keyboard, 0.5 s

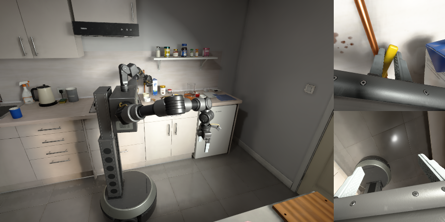R 246 622 878, 0 100 0, 14 0 -99, 110. L -276 502 2225, -26 1 97, 88 42 23, 20. Base. Camera 1618, 0 40 92, 100 -1 0

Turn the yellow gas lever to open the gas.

L> a20 r3 s6 i7 l23 x20
